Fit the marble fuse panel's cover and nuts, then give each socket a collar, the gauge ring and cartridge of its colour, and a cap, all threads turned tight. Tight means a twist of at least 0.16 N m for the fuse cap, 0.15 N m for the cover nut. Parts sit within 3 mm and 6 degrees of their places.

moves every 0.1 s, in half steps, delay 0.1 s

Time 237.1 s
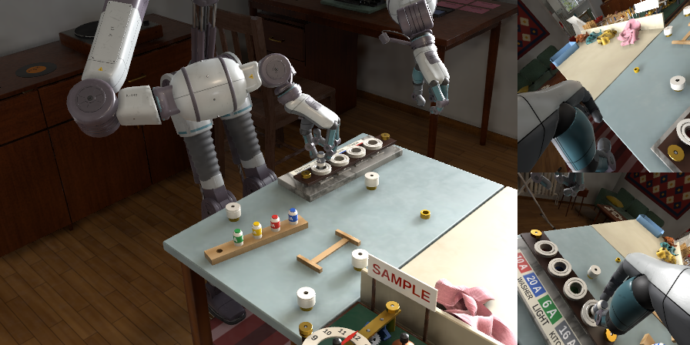C530 R532700611500600500590500456006t521539653i524577655m509555579e395654596 L609690645500600500460500591019t524469633i525414635m509446593e608627785

R500510500
R500510500
R500510500
R499512502
R499510502
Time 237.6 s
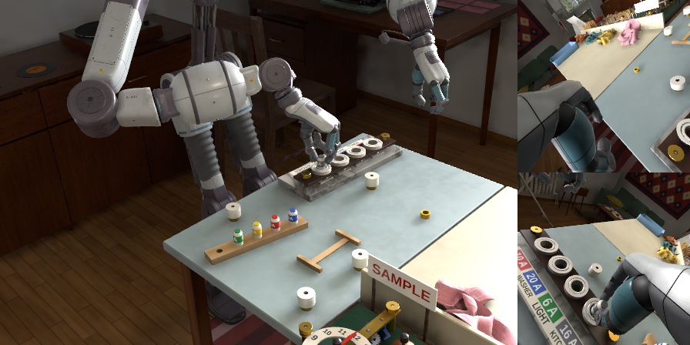C530 R532703611500600500590500456006t521539653i524577655m509555579e395655597 L609689645500600500460500591019t524469633i525414635m509446593e608627785

R500510500
R501510498
R500510500
hold
hold
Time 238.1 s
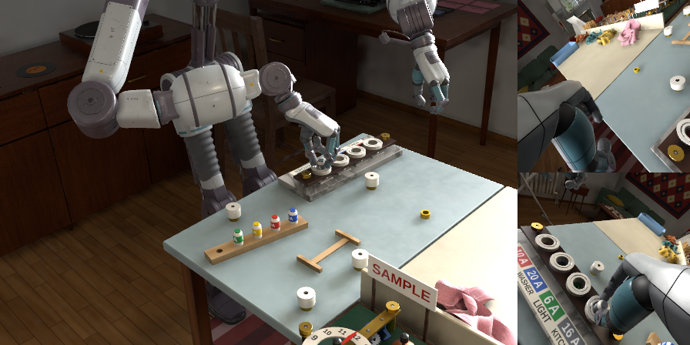C530 R532706611500600500590500456006t521539653i524577655m509555579e395656597 L609690645500600500460500591019t524469633i525414635m509446593e608627785

hold
Lt501503505i499496507
Lt501514516i497482517
Lt501530520i496466518
Lt500538514i498467511
Lt499531504i500475501
Lt497517498
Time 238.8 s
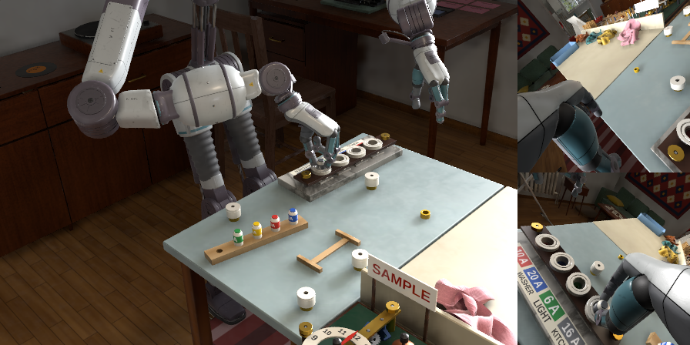C530 R532706611500600500590500456006t521539653i524577655m509555579e395656597 L609690645500600500460500591063t525497654i521381655m509446593e608627785

Lt497506498
hold
Rt501507498i501493498m500501500
Rt500503499i500497499
Rt500499500i500501500m500499500
Rm500499500
Rt500499500i500501500
Rt500499500i500501500
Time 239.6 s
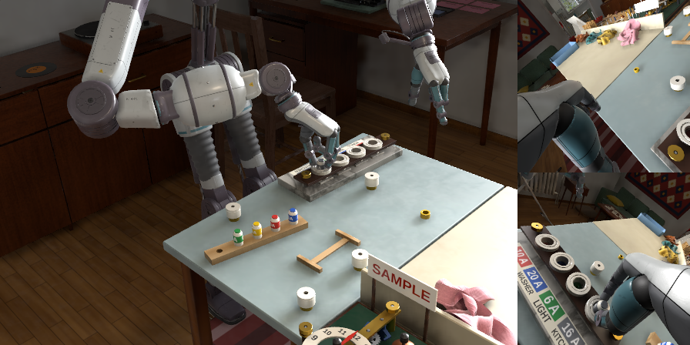C530 R532706611500600500590500456008t521538653i523578655m509555579e395656597 L609689645500600500460500591084t522513652i522371653m509446593e608627785

Rt500497500i499503500
Rt500494500i499507500m500500503
Rt500492500i499509500m500500507
Ri499506500m500498509
Rm500499509
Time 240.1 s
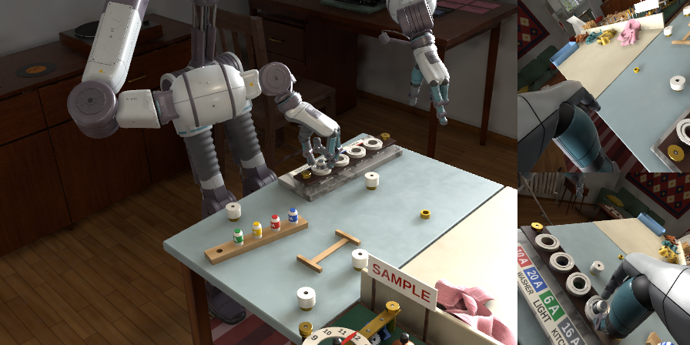C530 R532706611500600500590500456019t521531653i522586655m509554584e395656597 L609689645500600500460500591084t522513652i522371653m509446593e608627785

Rm500500507
Rm500500503
R498488496m500501502
R493476489m500501502
R477474471
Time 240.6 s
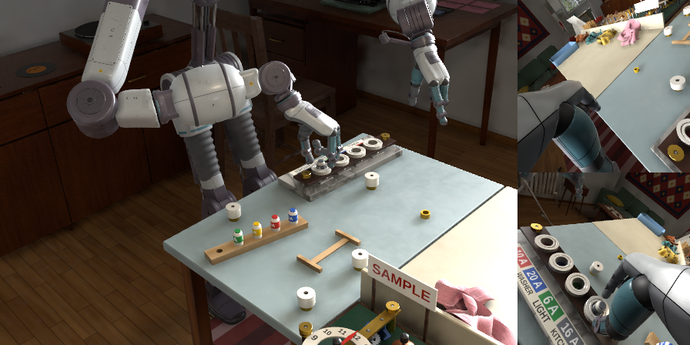C530 R531704610500600500590500456021t521529653i522587655m509554591e395655597 L609690645500600500460500591084t522513652i522371653m509446593e608627785

R459484452e455454479
R445492432e438440478
R436496420
R434500416
R434500416
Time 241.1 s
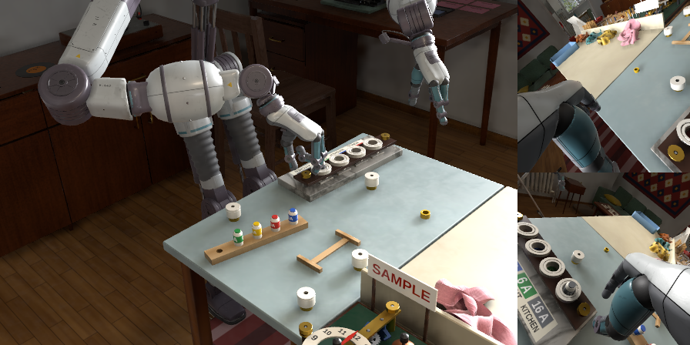C530 R518701594500600500590500456022t521529653i522587655m509554593e382643593 L609689645500600500460500591084t522513652i522371653m509446593e608627785

R434500416
R433500417
R433500417
R433500417
R434500416
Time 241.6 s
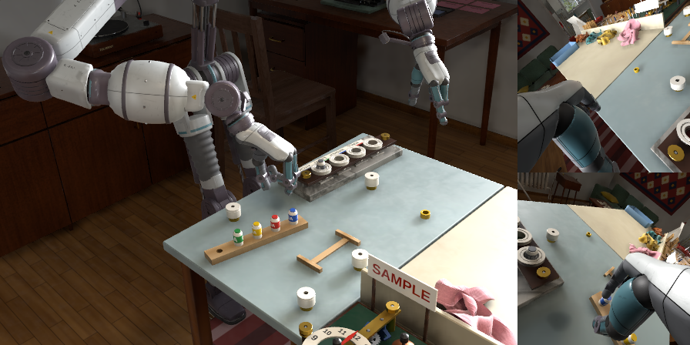C530 R501701572500600500590500456022t521529653i522587655m509554593e366626591 L609689645500600500460500591084t522513652i522371653m509446593e608627785

R434500416
R436500417
R436500420
R446506430
R459512446
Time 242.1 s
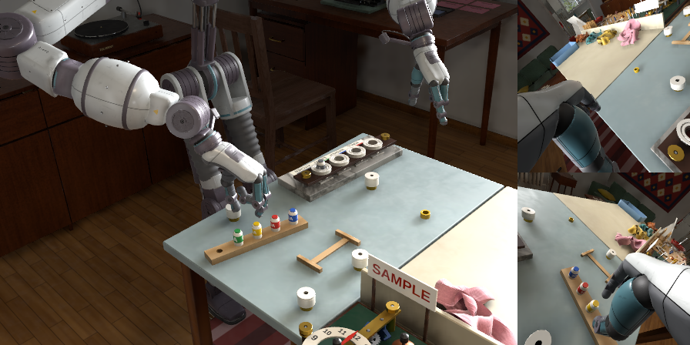C530 R484701550500600500590500456022t521529653i522587655m509554593e356611591 L609689645500600500460500591084t522513652i522371653m509446593e608627785

R476518470
R489518486e501496498
R497512497
hold
hold
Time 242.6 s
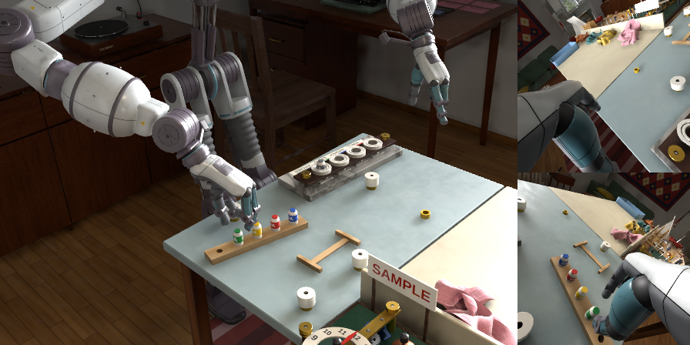C530 R479705544500600500590500456022t521529653i522587655m509554593e355609591 L609689645500600500460500591084t522513652i522371653m509446593e608626785

hold
R500502500
R500514500
R502528501
R502532501
R502526501
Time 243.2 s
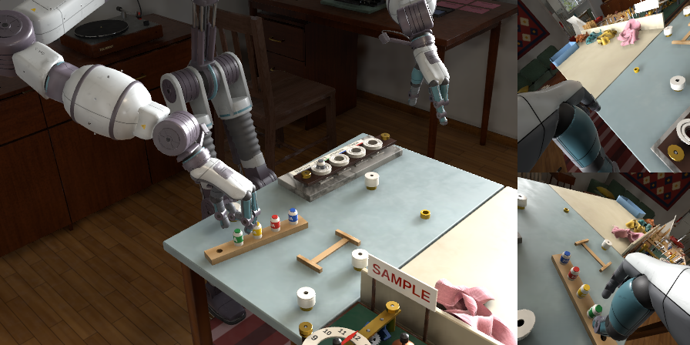C530 R479708544500600500590500456022t521529653i522587655m509554593e356610592 L609690645500600500460500591084t522513652i522371653m509446593e608626785

R500518500
R500512500
R500506500
hold
hold
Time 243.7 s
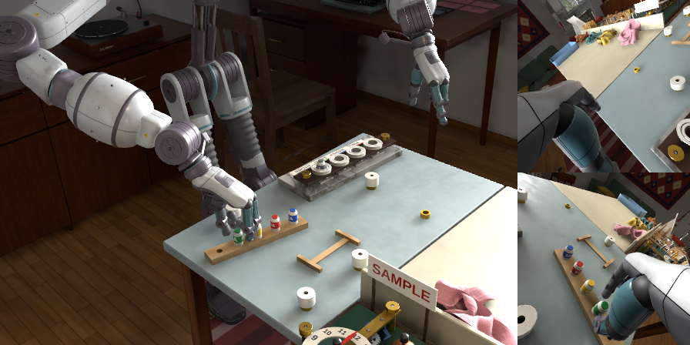C530 R479712544500600500590500456022t521529653i522587655m509554593e357613592 L609689645500600500460500591084t522513652i522371653m509446593e608626785

Ri500499500
Rt501504500i501496500
Ri501495500
Rt500504500i500495500
Rt500503500i500495500
Rt500503500i500495500
Rt500503500i501495500
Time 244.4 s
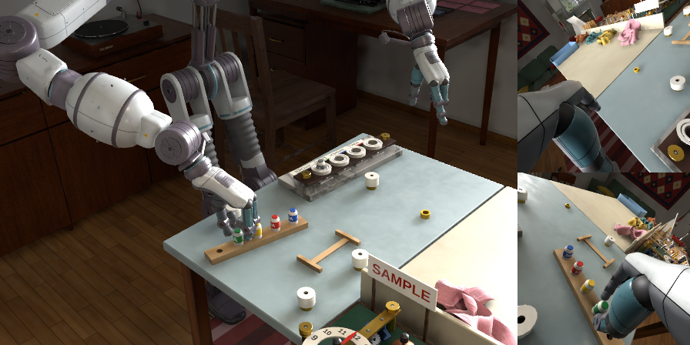C530 R479712544500600500590500456015t521533653i523582655m509554593e357613592 L609689645500600500460500591084t522513652i522371653m509446593e608626785

Rt500503500i501495500
Rt500504500i501495500
Rt500504500i501495500
Rt500501499i500498499
Rt500505499i500495498m500500497
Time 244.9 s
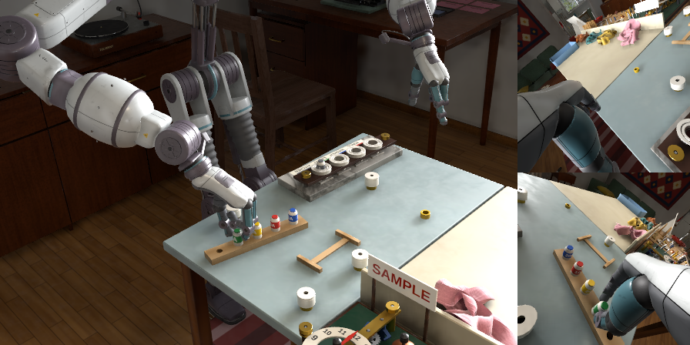C530 R479712544500600500590500456008t522536653i524576655m509554593e357613592 L609689645500600500460500591084t522513652i522371653m509446593e608626785

Rt501508498i501492497m500499496
Rt501509498
Rt501509498i501491498m500500496
R500492500m500500496
R500480500m500500496
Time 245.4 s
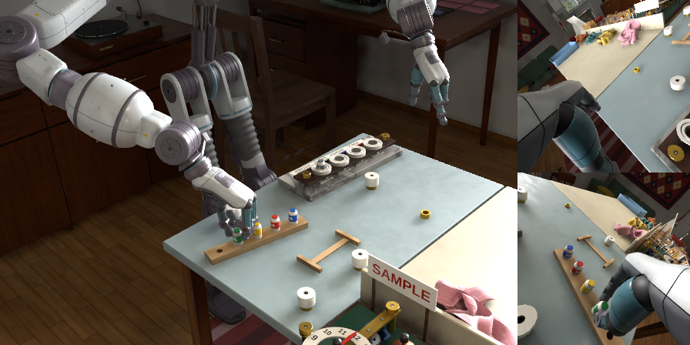C530 R479712544500600500590500456007t521537653i524575655m509554589e357613592 L609689645500600500460500591084t522513652i522371653m509446593e608626785

R500468500m500500496
R500460500
R510446510m500500496
R523434526
R542444550m500500496
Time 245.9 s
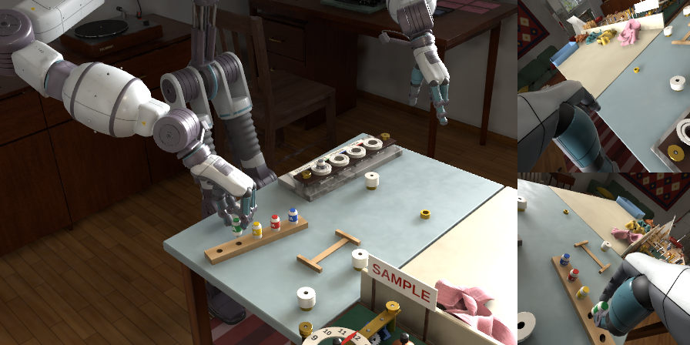C530 R480703545500600500590500456007t521537653i524574655m509554583e355609592 L609689645500600500460500591084t522513652i522371653m509446593e608626785

R560468569
R570488582
R572492582m500502499
R571492581
R571492584e548556492
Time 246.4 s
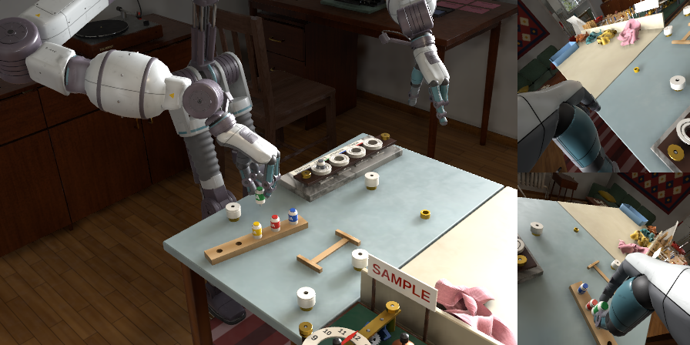C530 R495695563500600500590500456007t521537653i524574655m509555579e360615590 L609690645500600500460500591084t522513652i522371653m509446593e608626785

R571492584e555558493
R571494584e561564495
R571494584500498500500e565566499
R571494584e573568502
R573492582e579566505
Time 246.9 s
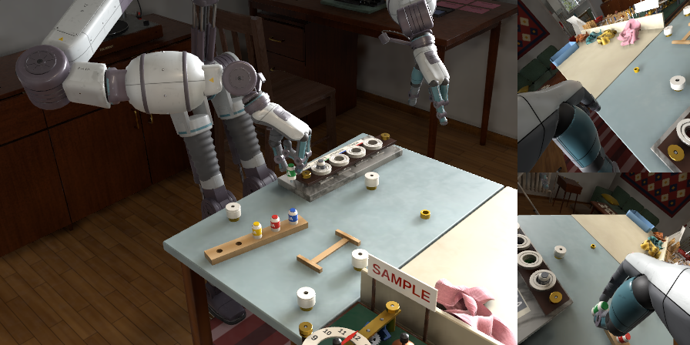C530 R514693585500600500590500456008t521537653i524574655m509556579e375632589 L609690645500600501460500591084t522513652i522371653m509446593e608627785

R571496584e585566507
R571494584e588562509
R571492584e592560513
R570496582e593556516
R567502580e592552520
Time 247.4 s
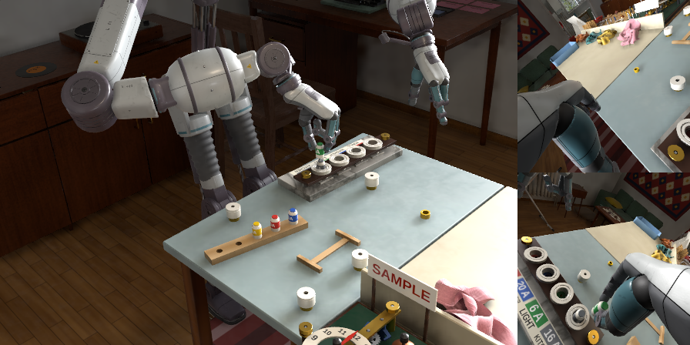C530 R533691608500600500590500456008t521537653i524574655m509556579e398649591 L609689645500600500460500591084t522513652i522371653m509446593e608626785

R550516562e568542521
R532530536e538530520
R513534516500500500500e513518516
R503522505
R499512502
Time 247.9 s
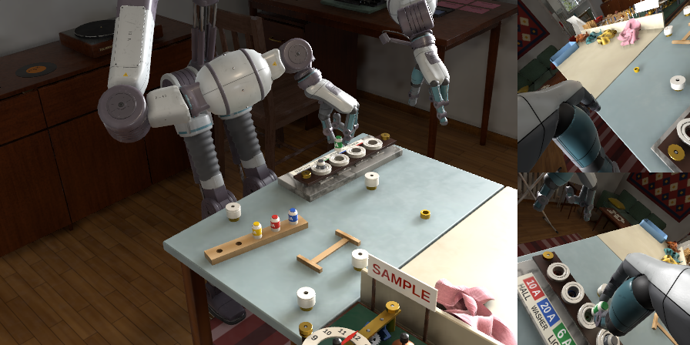C530 R545696621500600500590500456008t521537653i524574655m509556579e413659596 L609690645500600500460500591084t522513652i522371653m509446593e608627785

hold
hold
hold
hold
hold
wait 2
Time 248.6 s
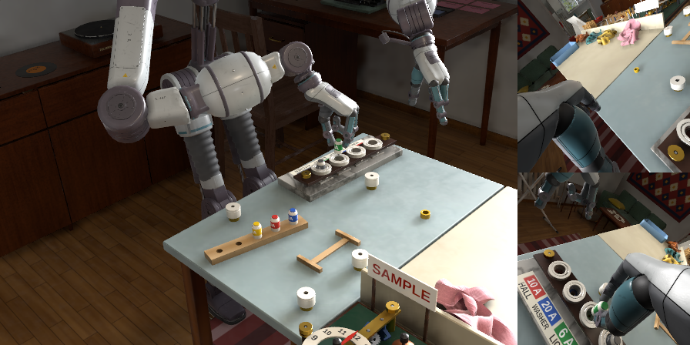C530 R545697621500600500590500456008t521537653i524574655m509556579e412660597 L609690645500600500460500591084t522513652i522371653m509446593e608627785

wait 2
R501502498
R501506498
R503510500
R503512500
R500510500
R500510500
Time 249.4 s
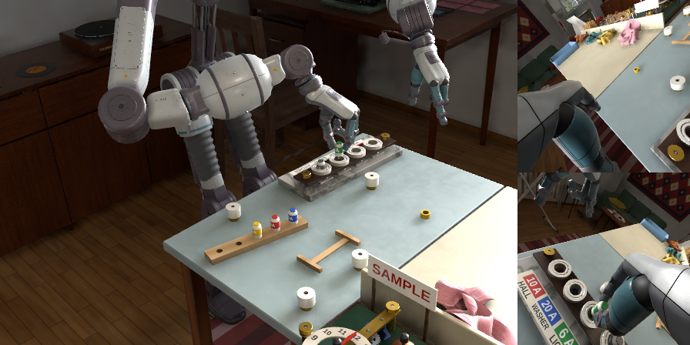C530 R545700621500600500590500456008t521537653i524574655m509556579e412660597 L609690645500600500460500591084t522513652i522371653m509446593e608627785

R500510500
R500512500
R500512500
R500512500
R500510500
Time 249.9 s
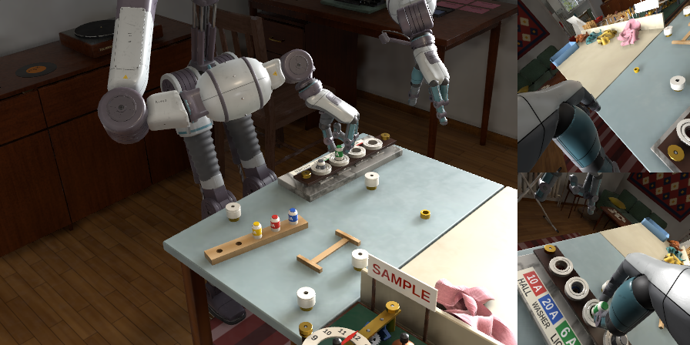C530 R545702621500600500590500456008t521537653i524574655m509556579e412661598 L609689645500600500460500591084t522513652i522371653m509446593e608627785

R498512499
R500512500
R500510500
R500506500
R500504500
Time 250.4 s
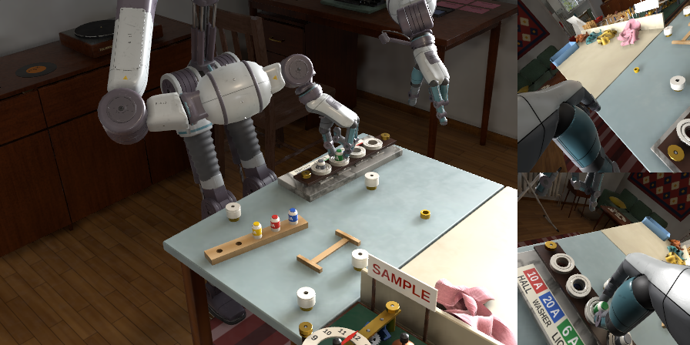C530 R545705621500600500590500456008t521537653i524574655m509556579e411662599 L609689645500600500460500591084t522513652i522371653m509446593e608627785

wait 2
Rt501505499i501495499
Rt500501500i500499500
Rt500499500i500501500
hold
Rt500499500i500501500
Rt500499500i500502500
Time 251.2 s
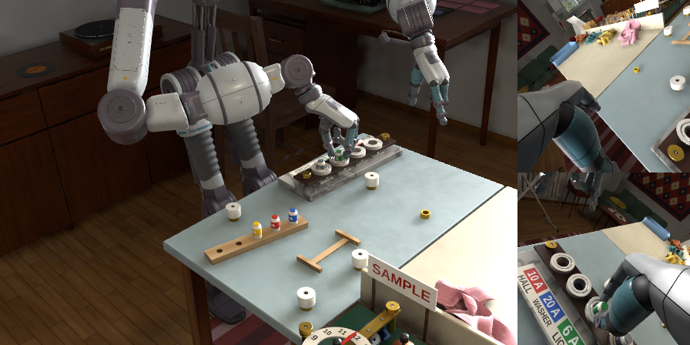C530 R545706621500600500590500456010t521535653i524575655m509556579e411662599 L609690645500600500460500591084t522513652i522371653m509446593e608627785

Rt500496500i499506500
Rt500491499i498513499m500498504
Rt501492500i498515499m500499504
Rt500496500i498512499m499499510
Rt500501500i499502500m499499509
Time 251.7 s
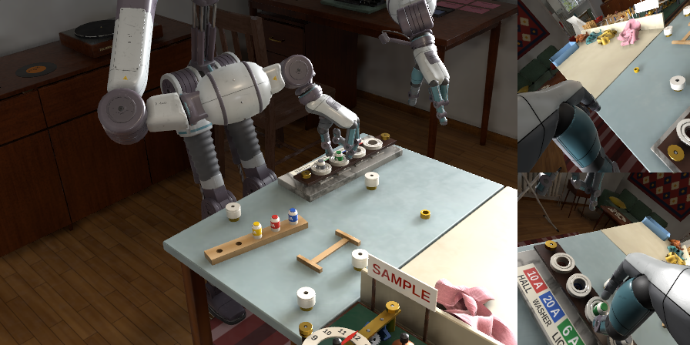C530 R545706621500600500590500456022t521528653i522586654m509555582e411662599 L609690645500600500460500591084t522513652i522371653m509446593e608627785

Ri500497501m500500509
Rm500500503
Rm500501503
R500494500
R498480499
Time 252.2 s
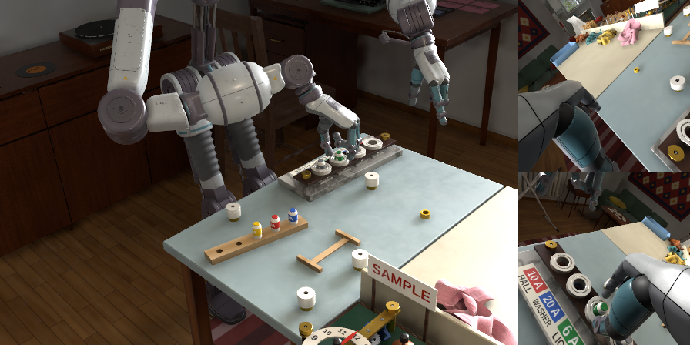C530 R545706621500600500590500456022t521528653i522588655m509554591e411662599 L609689645500600500460500591084t522513652i522371653m509446593e608627785

R493468489
R483462471
R470468448e464460471
R458484428e447452470
R451498414e435452475
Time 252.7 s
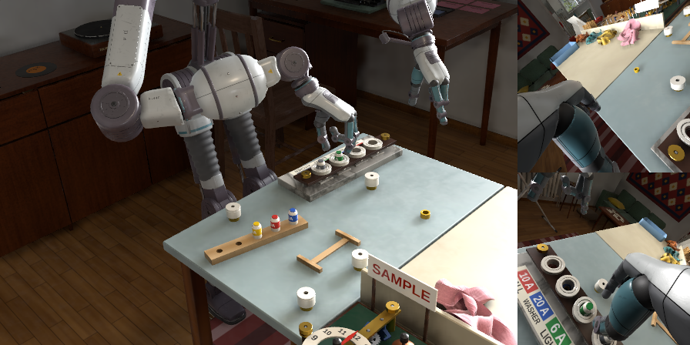C530 R542698615500600500590500456022t521528653i522588655m509555593e407657595 L609689645500600500460500591084t522513652i522371653m509446593e608626785

R448506412e431452480
R448506412e434450483
R448506412e439450486
R450508413e442452489
R449506410e448452491
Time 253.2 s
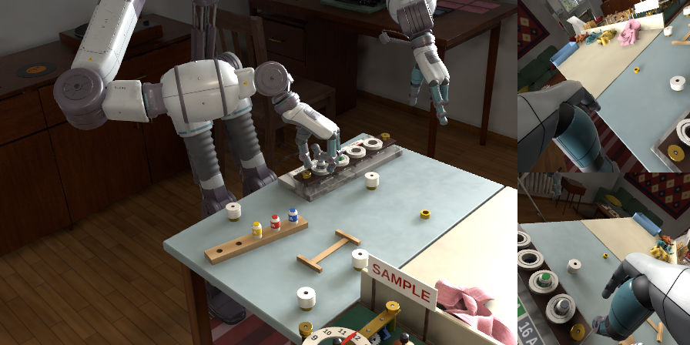C530 R528699592500600500590500456022t521528653i522588655m509555593e390644590 L609689645500600500460500591084t522513652i522371653m509446593e608627785

R450506413e452454492
R448506414e457456493
R455510422e464464497
R464512437e476474498
R476516457e484484500
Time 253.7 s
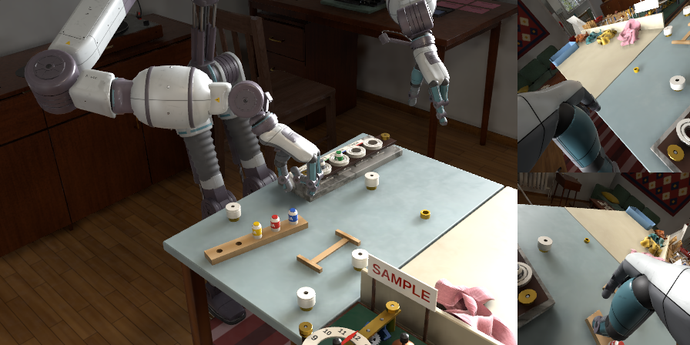C530 R515701569500600500590500456022t521529653i522588655m509555593e377632588 L609690645500600500460500591084t522513652i522371653m509446593e608627785

R486522479
R496516492
hold
hold
hold
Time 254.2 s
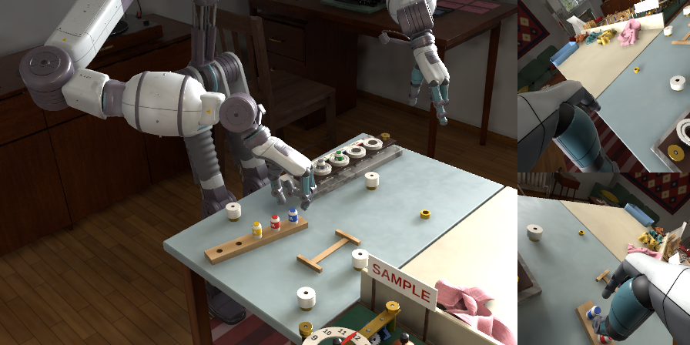C530 R512705563500600500590500456022t521529653i522588655m509555593e376631588 L609690645500600500460500591084t522513652i522371653m509446593e608626785

hold
R498514499
R498526499500502500500
R498530499
R500526500
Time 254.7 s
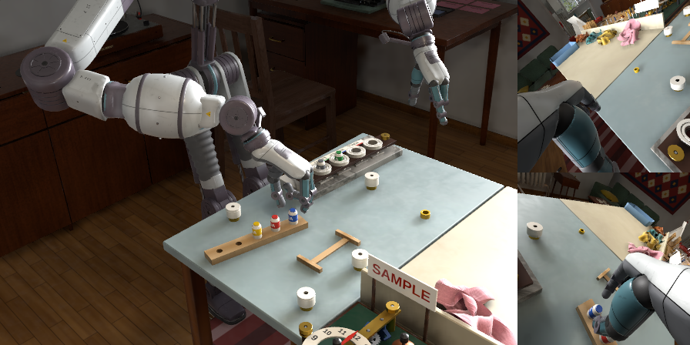C530 R511708563500600500590500456022t521529653i522588655m509555593e376632589 L609690645500600500460500591084t522513652i522371653m509446593e608626785

R502520501
R502514501
hold
R497502500
hold
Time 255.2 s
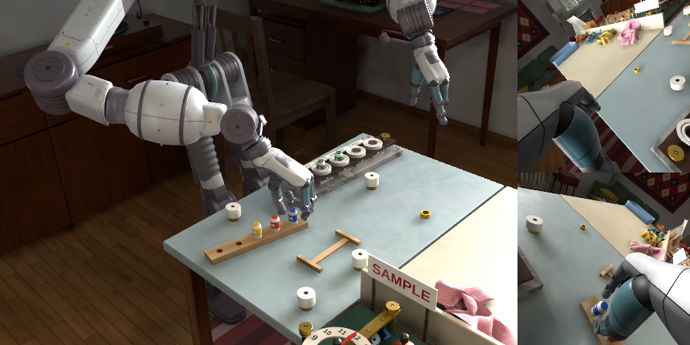C530 R512712563500600500590500455022t521529653i522588655m509555593e377634590 L609689645500600500460500591084t522513652i522371653m509446593e608626785

hold
Rt500499501i500498500
Rt500502501i501495500
Rt500504500i501494500
Rt500506500i501494500
Rt500506500i500494500
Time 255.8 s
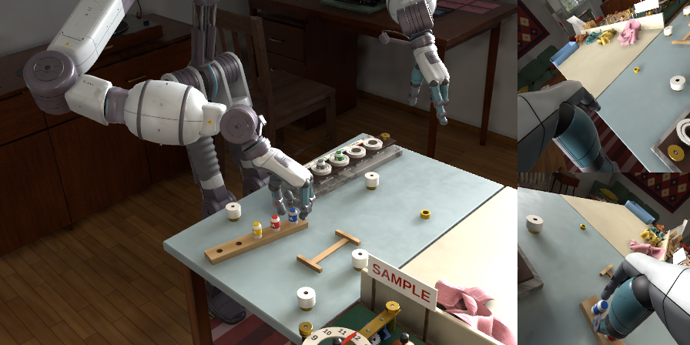C530 R511712563500600500590500455018t521531653i523583655m508555593e376634590 L609690645500600500460500591084t522513652i522371653m509446593e608626785

Rt500505500i500494500
Rt500505500i501494500
Rt500505500i501494500
Rt500502500i500498500
Rt500504499i500496499m500500499
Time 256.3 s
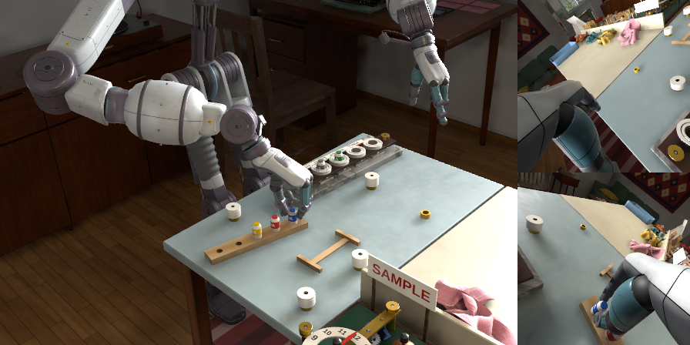C530 R511712563500600500590500455008t521537654i524576656m508555593e376634590 L609689645500600500460500591084t522513652i522371653m509446593e608626785

Rt501507497i501492497m500500496
Rt501510497i502490497
Rm500500496
Rt501510498i502490497m500500496
Ri501490497m500500496
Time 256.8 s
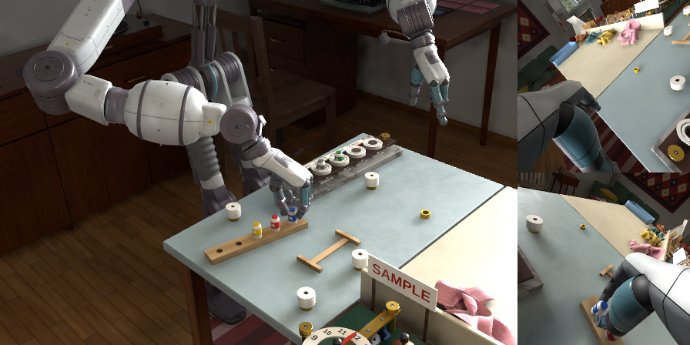C530 R511712563500600500590500455007t521537653i524575655m508555589e376634590 L609690645500600500460500591084t522513652i522371653m509446593e608626785

R502494501m500500496
R503482503
R508474509m500500496
R514472521
R527474540m500500496
